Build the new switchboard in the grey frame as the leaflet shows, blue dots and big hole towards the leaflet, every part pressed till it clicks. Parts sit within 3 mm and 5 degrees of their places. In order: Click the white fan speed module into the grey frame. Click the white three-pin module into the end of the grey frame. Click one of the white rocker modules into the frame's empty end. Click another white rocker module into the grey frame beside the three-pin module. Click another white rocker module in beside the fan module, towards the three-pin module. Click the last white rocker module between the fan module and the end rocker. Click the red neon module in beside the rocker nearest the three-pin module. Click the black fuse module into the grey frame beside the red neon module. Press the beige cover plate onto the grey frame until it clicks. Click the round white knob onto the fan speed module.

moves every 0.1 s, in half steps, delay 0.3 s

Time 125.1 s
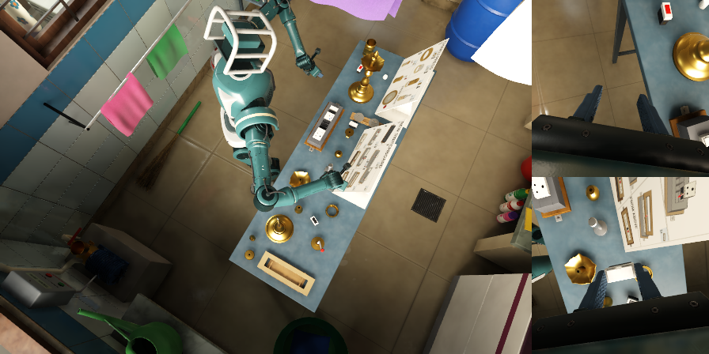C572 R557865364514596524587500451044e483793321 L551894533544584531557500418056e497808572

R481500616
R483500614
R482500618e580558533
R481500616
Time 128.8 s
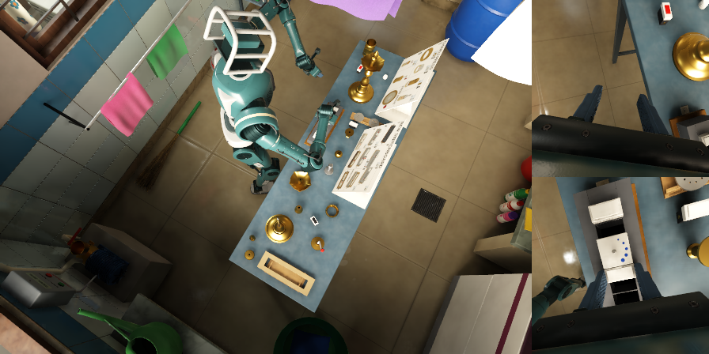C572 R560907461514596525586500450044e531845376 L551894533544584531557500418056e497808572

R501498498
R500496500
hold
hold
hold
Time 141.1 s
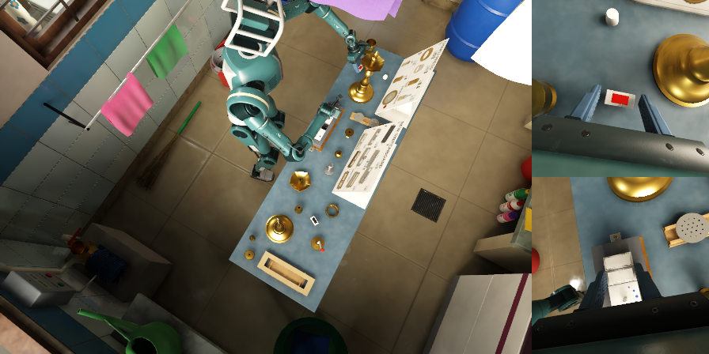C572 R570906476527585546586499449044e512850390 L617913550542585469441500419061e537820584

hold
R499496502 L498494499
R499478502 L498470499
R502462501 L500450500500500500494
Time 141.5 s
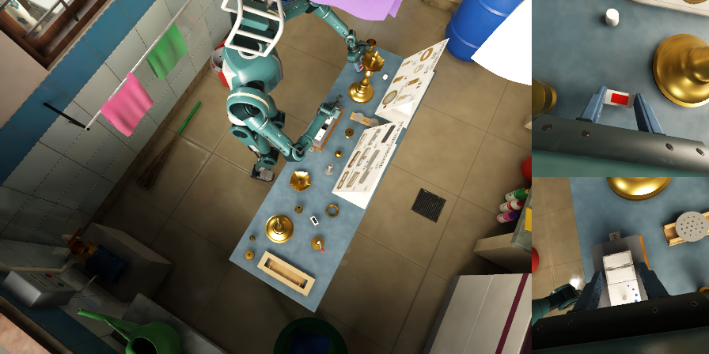C572 R569906476527585545586499449056e512849390 L617913550542585469441500419044e537820584

R501472498 L500462500e499466510
R500490500 L500488500e502482501
L501500498500500500500e500498500
hold
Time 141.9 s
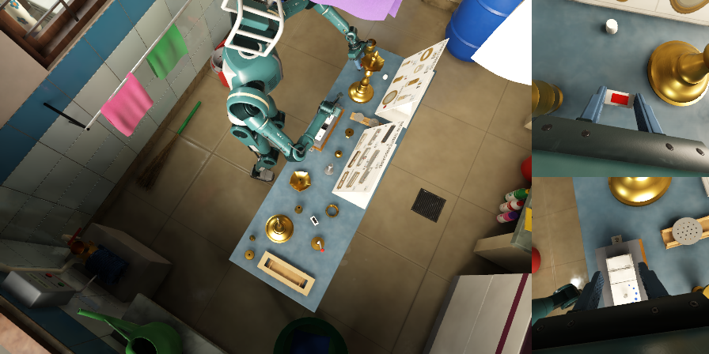C572 R569901476527585545586499449056e513848389 L617906550543585469441500419044e536816586

hold
hold
hold
R504492472500518500505 L492466491500510500500
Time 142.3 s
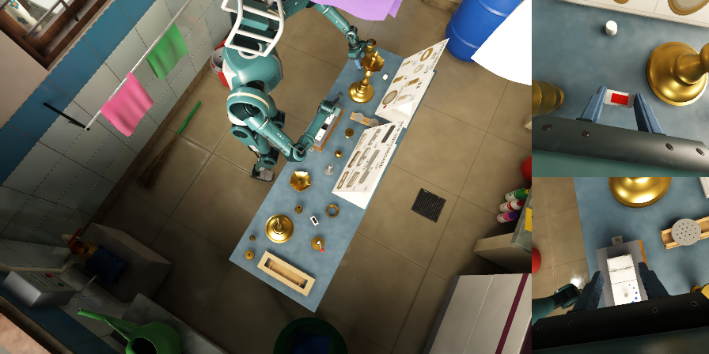C572 R569900476527585545586499449056e513847389 L617905550543585469441500419044e536814587

R507484444500536500500 L479434481500522500500
R505476424500548500500 L457422462500530500500
R506474414500554500500 L441428442500534500500
R508474408500558500500 L428438429500536500500
R508474406500558500500 L419448425499536502500
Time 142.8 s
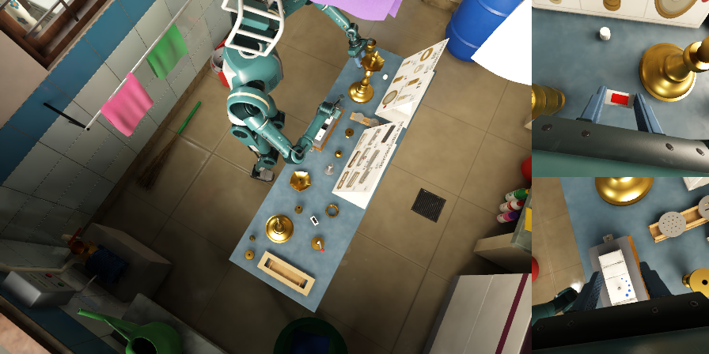C572 R570899470533585541579499438061e510848385 L615898548540585466435501424044e534810590

R508472406500558500500 L415454423499538502500
R505472409499558502500 L417458422500538500500
R504472407497558501500 L417460422500536500500e499482502
R504474407498558499500 L418464420499536502500
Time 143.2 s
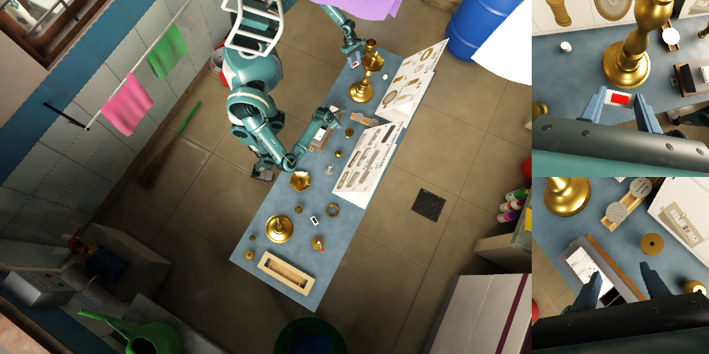C572 R572893450547585524545500411061e502848376 L600884533530585457417501444044e528804596

R503474409500558500500 L420472414499536502500
R501474408499558502500 L425484410499536502500
R499474408499558502500 L433498404499536502500
R498476405498558499500 L441516400500536500500e563502438
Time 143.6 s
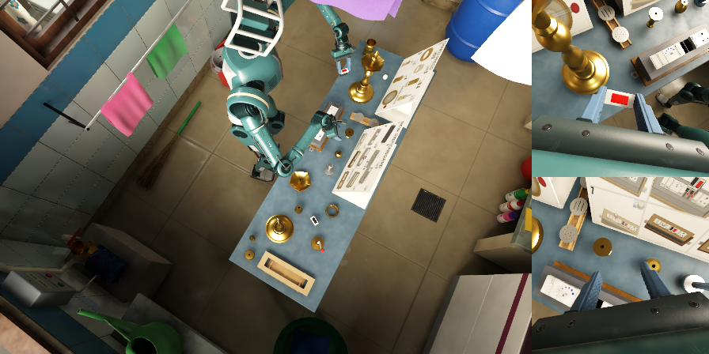C572 R573885427552585498496500400061e496846370 L579874514515585450404501473044e528800596

R494480404498558499500e495486484 L452532397500536500500
R489486407500558500500e499470475 L464542399500536500500
R483494405500558500500e499458468 L468552400500536500500
R478500407499556502500e497458470 L472552401498534499500
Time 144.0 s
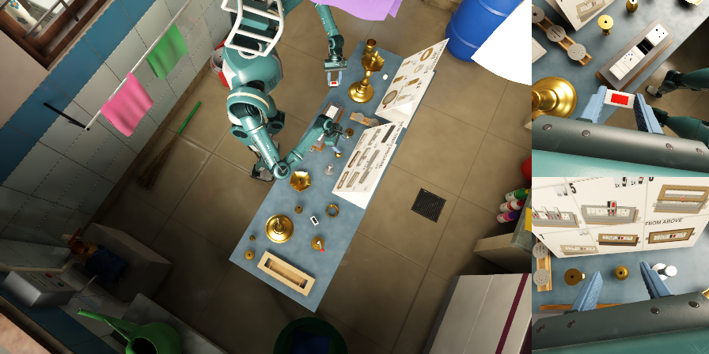C572 R573880406546585476453500412061e494844367 L566875492501586448400501500044e541801583

R471508410499558502500e493470477 L471554403498534499500
R468516413500558500500e489476480 L473552406500534500500
R463524415500558500500e487480481 L476548415500530500500
R460526419500558500500e485490487 L481538431501524498500
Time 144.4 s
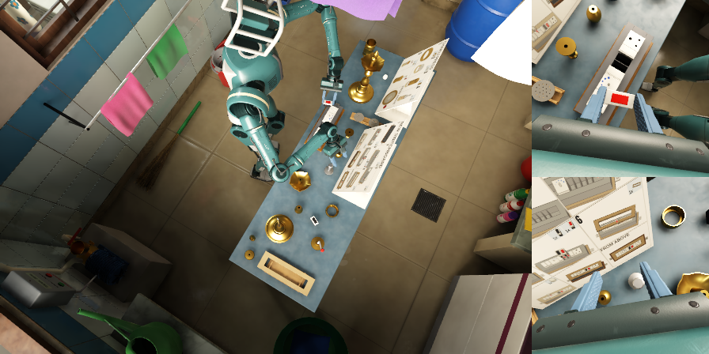C572 R570879387533586460423500436061e493837362 L559885472488586450403500525044e551807567

R459528422500556500500 L489524455499516497500
R457530422500558500500 L492514472498510499500
R457532424500558500500 L497506489
R459532424500558500500
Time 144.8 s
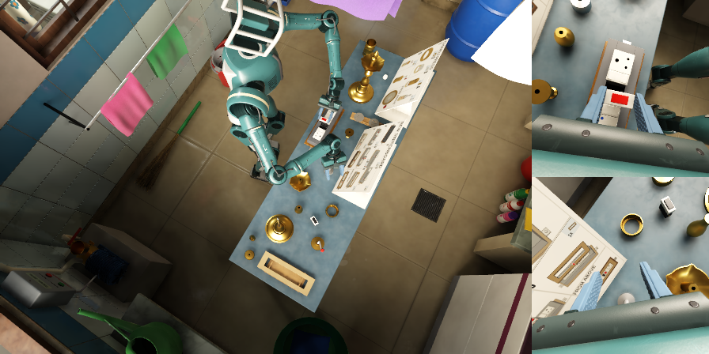C572 R561884366510586450402500482061e489833357 L554896452476586455412500548044e556818544

R458532426500558500500
R458530426500556500500
R458530426500556500500
R460532427498558499500
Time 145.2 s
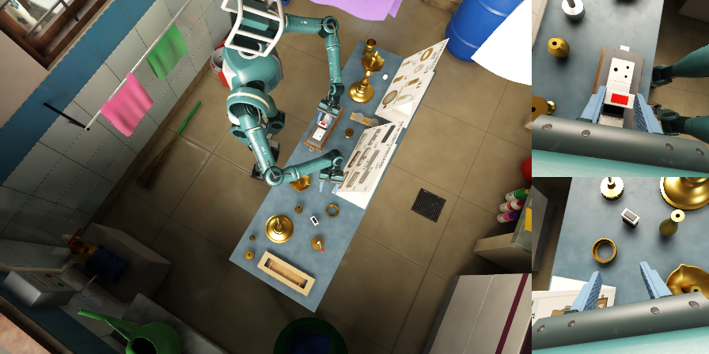C572 R552892349487586451403500526061e487835357 L553897450475585455414501550044e556819542

R461532431500558500500
R462530434500556500500
R469524444498544499500
R478518457498532499500
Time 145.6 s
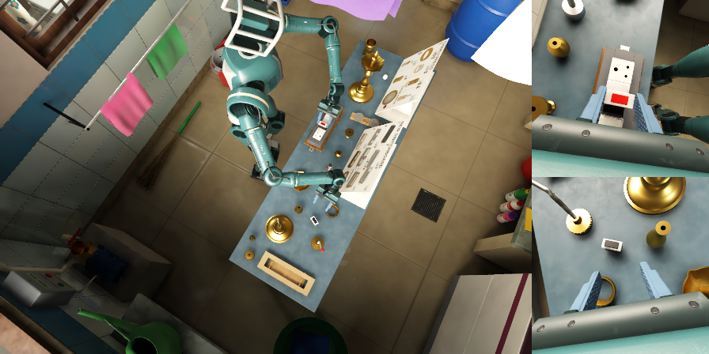C572 R543899332467586462424500566061e488836358 L553897450475585455414501550044e556819542

R488508477500518500500
R497502495
hold
hold
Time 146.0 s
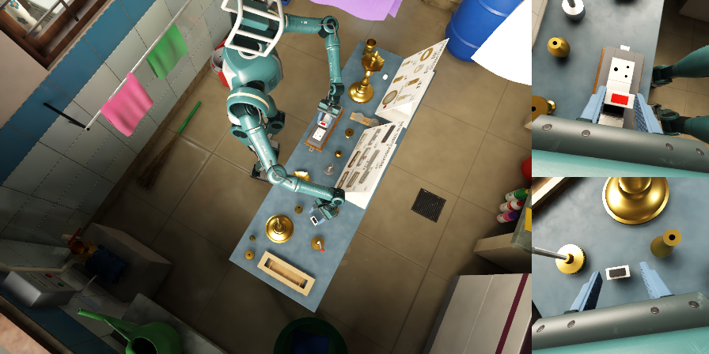C572 R537903322457586473447500585061e492836360 L553897450475585455414501550044e556819542

L503504499
L505506497
L505508497
L503510499
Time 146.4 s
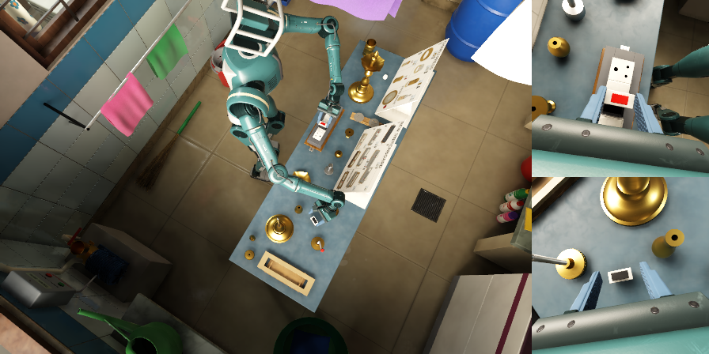C572 R537904321456586474449500586061e493836360 L553898450475585455413501550044e556819542

L500514500
L500522500
L500526500
L500528500
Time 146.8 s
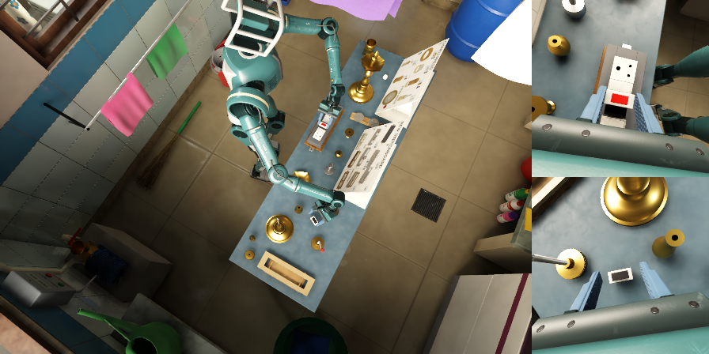C572 R537904321456586474449500586061e493836360 L554900449475585455414501550044e555821541

L500530500
L500532500
L499528502
L500524500
